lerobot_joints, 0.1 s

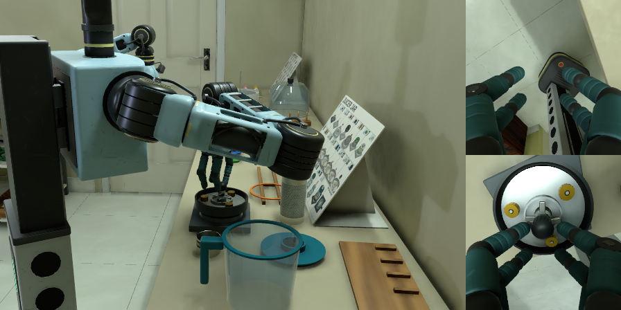R joints 72 31 -79 128 -100 98 56, 310 -43 103, -3 4 -100, -78 -62 0, 29, tips 18 -23 131, 19 23 131, -19 22 131, -19 -22 131. L joints 122 106 -98 134 -80 112 -32, 289 392 215, 0 0 -100, 47 -88 0, 42, tips 18 29 131, 19 -29 131, -19 -29 131, -19 29 131. Torso joints 677. Base. Camera -199 -992 521, 48 82 -31, 87 -50 2
{"right_j1.pos": 71.9, "right_j2.pos": 31.0, "right_j3.pos": -78.9, "right_j4.pos": 127.9, "right_j5.pos": -100.1, "right_j6.pos": 98.4, "right_j7.pos": 56.0, "right_grip.pos": 26, "right_thumb_x.pos": 18.2, "right_thumb_y.pos": -22.6, "right_thumb_z.pos": 131.3, "right_index_x.pos": 18.6, "right_index_y.pos": 22.9, "right_index_z.pos": 130.6, "right_middle_x.pos": -18.6, "right_middle_y.pos": 21.9, "right_middle_z.pos": 130.6, "right_ring_x.pos": -18.6, "right_ring_y.pos": -21.8, "right_ring_z.pos": 130.9, "left_j1.pos": 122.5, "left_j2.pos": 106.2, "left_j3.pos": -98.4, "left_j4.pos": 133.6, "left_j5.pos": -80.2, "left_j6.pos": 112.2, "left_j7.pos": -31.7, "left_grip.pos": 37, "left_thumb_x.pos": 18.4, "left_thumb_y.pos": 29.1, "left_thumb_z.pos": 131.1, "left_index_x.pos": 18.6, "left_index_y.pos": -29.0, "left_index_z.pos": 131.3, "left_middle_x.pos": -18.6, "left_middle_y.pos": -29.4, "left_middle_z.pos": 130.9, "left_ring_x.pos": -18.6, "left_ring_y.pos": 29.0, "left_ring_z.pos": 131.3, "t1.pos": 677.4, "forward.pos": 0.0, "left.pos": 0.0, "turn_left.pos": 0.0}

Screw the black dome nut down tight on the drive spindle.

{"right_j1.pos": 73.8, "right_j2.pos": 32.2, "right_j3.pos": -80.7, "right_j4.pos": 128.9, "right_j5.pos": -97.9, "right_j6.pos": 98.1, "right_j7.pos": 17.6, "right_grip.pos": 27, "right_thumb_x.pos": 18.2, "right_thumb_y.pos": -23.5, "right_thumb_z.pos": 131.1, "right_index_x.pos": 18.6, "right_index_y.pos": 22.7, "right_index_z.pos": 130.6, "right_middle_x.pos": -18.6, "right_middle_y.pos": 22.1, "right_middle_z.pos": 130.7, "right_ring_x.pos": -18.6, "right_ring_y.pos": -22.3, "right_ring_z.pos": 131.1, "left_j1.pos": 122.4, "left_j2.pos": 106.2, "left_j3.pos": -98.5, "left_j4.pos": 133.6, "left_j5.pos": -80.2, "left_j6.pos": 112.2, "left_j7.pos": -31.7, "left_grip.pos": 38, "left_thumb_x.pos": 18.4, "left_thumb_y.pos": 29.1, "left_thumb_z.pos": 131.2, "left_index_x.pos": 18.6, "left_index_y.pos": -29.2, "left_index_z.pos": 131.5, "left_middle_x.pos": -18.6, "left_middle_y.pos": -30.0, "left_middle_z.pos": 131.3, "left_ring_x.pos": -18.6, "left_ring_y.pos": 29.0, "left_ring_z.pos": 131.3, "t1.pos": 677.5, "forward.pos": 0.1, "left.pos": -0.1, "turn_left.pos": 0.0}
